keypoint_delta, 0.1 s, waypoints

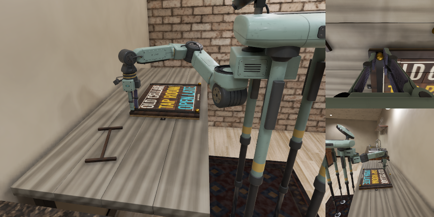R -169 433 969, 0 100 0, 19 0 98, 18. Base. Camera 479, -2 42 91, 100 4 0

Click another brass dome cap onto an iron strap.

R500498500496500478503500522 B500500500
